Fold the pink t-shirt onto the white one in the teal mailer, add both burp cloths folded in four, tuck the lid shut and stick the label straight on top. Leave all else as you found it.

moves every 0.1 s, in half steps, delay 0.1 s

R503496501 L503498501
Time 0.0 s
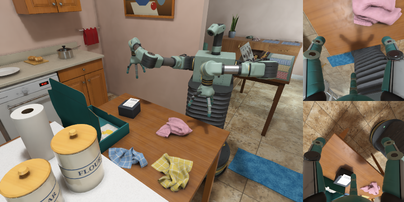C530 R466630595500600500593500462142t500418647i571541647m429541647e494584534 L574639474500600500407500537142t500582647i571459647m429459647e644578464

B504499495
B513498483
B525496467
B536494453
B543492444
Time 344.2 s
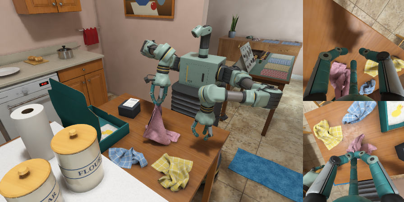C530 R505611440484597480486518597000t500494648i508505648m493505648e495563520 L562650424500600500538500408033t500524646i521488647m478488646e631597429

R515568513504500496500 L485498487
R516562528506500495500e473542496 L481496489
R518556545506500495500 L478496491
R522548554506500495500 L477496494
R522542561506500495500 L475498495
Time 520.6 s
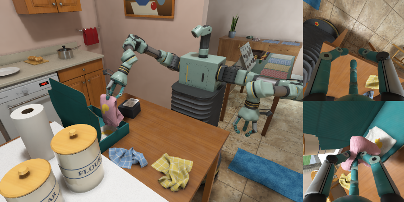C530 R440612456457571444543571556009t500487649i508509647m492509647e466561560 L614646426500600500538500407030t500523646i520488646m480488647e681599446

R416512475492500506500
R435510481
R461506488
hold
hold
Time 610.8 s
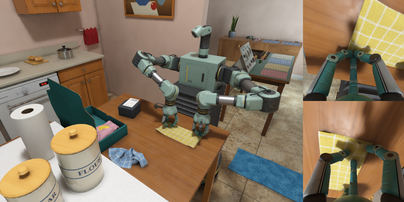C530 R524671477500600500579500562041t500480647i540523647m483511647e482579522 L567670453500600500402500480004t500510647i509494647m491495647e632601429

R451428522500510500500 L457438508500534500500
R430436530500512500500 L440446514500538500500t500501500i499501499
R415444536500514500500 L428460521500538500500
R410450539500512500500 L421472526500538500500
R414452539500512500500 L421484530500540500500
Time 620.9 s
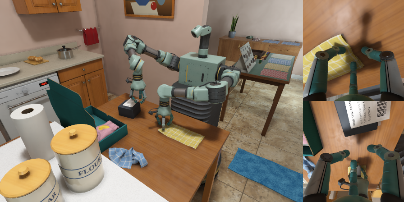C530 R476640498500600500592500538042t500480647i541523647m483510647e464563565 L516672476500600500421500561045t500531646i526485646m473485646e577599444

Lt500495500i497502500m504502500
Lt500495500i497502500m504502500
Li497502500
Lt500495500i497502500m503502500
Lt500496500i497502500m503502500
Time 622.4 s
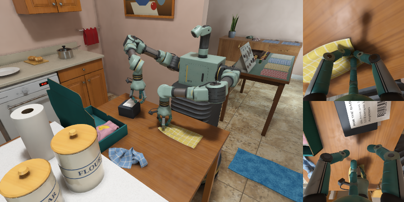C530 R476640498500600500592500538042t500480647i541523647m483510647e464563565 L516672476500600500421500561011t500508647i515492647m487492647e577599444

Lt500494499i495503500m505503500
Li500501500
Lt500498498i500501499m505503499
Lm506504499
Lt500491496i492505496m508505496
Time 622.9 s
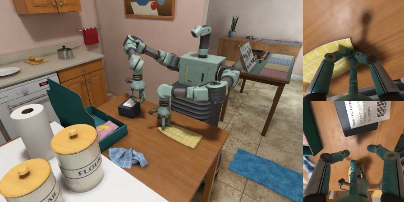C530 R476640498500600500592500538042t500480647i541523647m483510647e464563565 L516672476500600500421500561006t500506648i514491647m490494647e577599444

Lt500480489i477513486m521512485
L502504499t500471480i467519474m531519471
Lt500470477i467519471m533521467
hold
hold
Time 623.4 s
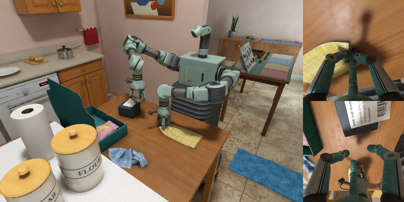C530 R476640498500600500592500538042t500480647i541523647m483510647e464563565 L515672476500600500421500561000t500502646i509493645m495495646e577599444

hold
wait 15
L504494500501500502500
L506486499503500505500
L507476496506500508500
L509466496508500512500
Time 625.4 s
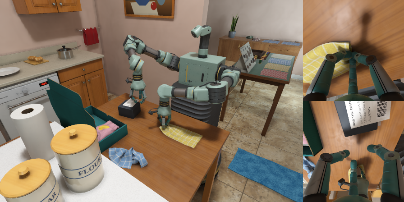C530 R476640498500600500592500538042t500480647i541523647m483510647e464563565 L516672476499600500421499561000t500502646i509493645m495494646e578599444

L511460495512500514500
L516458492514500520500
L519460488518500522500
L522464487519500524500
L522472487515500521500
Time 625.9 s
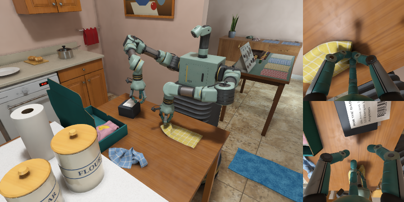C530 R476640498500600500592500538042t500480647i541523647m483510647e464563565 L517665474488599508422486560000t500502646i508493645m495494646e587599438

L519478488513500516500
L513484494
Li470520472
L503496501
Li472516474
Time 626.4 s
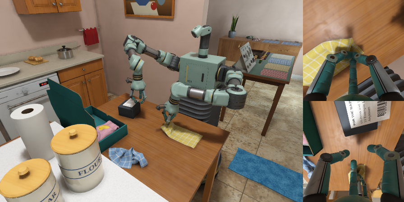C530 R476640498500600500592500538042t500480647i541523647m483510647e464563565 L520661472478596516424473559000t500502646i506497643m494494646e597601434

hold
hold
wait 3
L497502504496500497500
L493506508495500494500
L488516513489500487500
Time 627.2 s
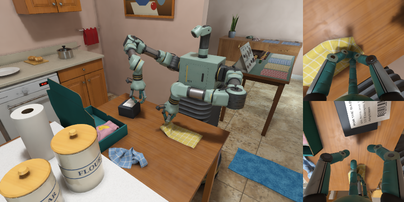C530 R476640498500600500592500538042t500480647i541523647m483510647e464563565 L520661472479596516423474559000t500502646i507497643m495494646e597601434

L485522514487500482500
L483528515482500478500
L485530514481500476500
L488534513483500479500
L493536508487500484500
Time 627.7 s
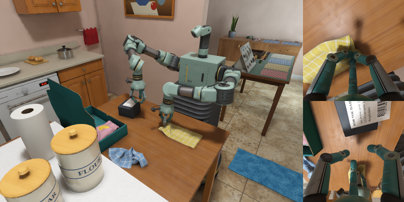C530 R476640498500600500592500538042t500480647i541523647m483510647e464563565 L517667475493600506421491561000t500502646i507497643m495494646e585598440

L497530504490500489500
L499524503494500492500
L501514502
hold
hold
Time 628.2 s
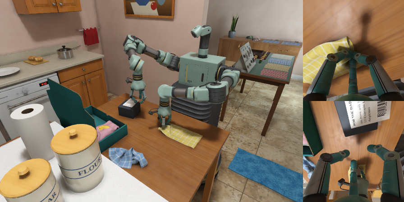C530 R476640498500600500592500538042t500480647i541523647m483510647e464563565 L516672476500600500421500561000t500502646i507497643m495494645e577599444

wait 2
Li471515475m531520470
Lt500484487i481510485m521515481
Lt500510498i502497498m497501496
Lt500526501i518488503m480491501
Lt500523501i521485504m477488502
Lt500520501i519488504
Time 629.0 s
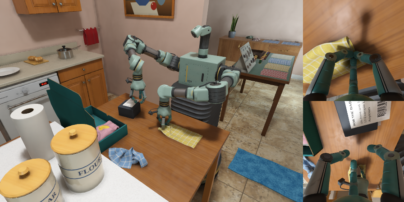C530 R476640498500600500592500538042t500480647i541523647m483510647e464563565 L516673476500600500421500561007t500512645i511495643m490494643e577599444

Lt500509500i510494502m488493502
Li506496501m493496501
Lm494497501
Li504497501
hold
Lm496498501
Li503499501
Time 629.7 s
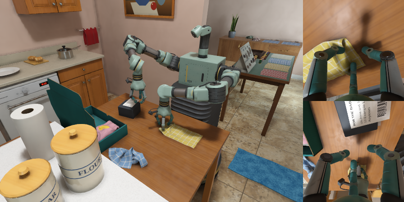C530 R476640498500600500592500538042t500480647i541523647m483510647e464563565 L516672476500600500421500561049t500532647i528483647m471484646e577599444

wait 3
Li502500501m497499501
hold
hold
Lm498499501
Li502500501
hold
hold
Lm498499501
hold
hold
R504498500t500485500i490494500m487507500 L503486501t500506500i507497500m493496501
R507498501t500482500i492496500m484509500 L504470500i508496500m492495501
R513498498498500496500 L506452499500494500500i508496500m492495501
R519498497496500496500m493504500 L511442495500486500500i502499500m498499500
R522500496494500492500 L522446487500474500500i498501500m502501499
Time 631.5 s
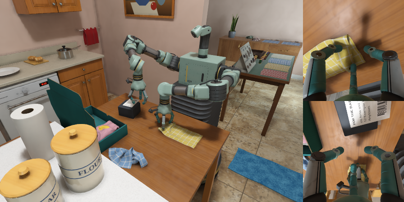C530 R477640498501600500592500538058t500463647i533520647m469518647e464563565 L516668475500600500420500560064t500538647i536480647m464479648e578596444

R526504494490500489500 L537458475500466500500
R529508490489500487500 L550470466500462500500
R532512488488500486500 L556478461500460500500
R536514487487500484500 L556486461500460500500
R540514487487500484500 L553492462500460500500
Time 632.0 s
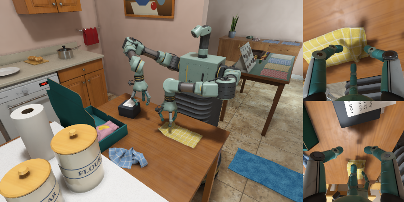C530 R483642496509599493592495538060t500462647i533520647m468519647e462567567 L524661469500600500408500539060t500538647i533481647m467481647e586592440

R545518482487500484500 L551498463500460500500
R552520478487500484500 L550502466500460500500e551516477
R555524472487500482500 L550504466500460500500e552518478
R559526470487500482500 L548506467500460500500e550522479
R561530470487500482500 L545508469500460500500e547516483
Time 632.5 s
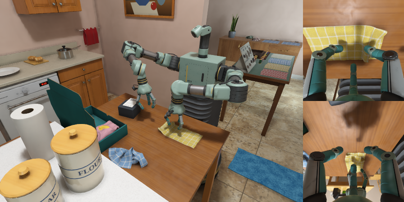C530 R492647491520597484591488539060t500462647i533519647m468519647e459573566 L534661462500600500401500511060t500538647i533481647m467481647e597593435

R560530468487500482500 L541510470500458500500e542516486
R560530468487500482500 L538512474499458498500e538516487
R561530470487500482500 L535514476499460498500
R560530468487500482500 L529520479500460500500
R558532469487500484500 L527528482500460500500
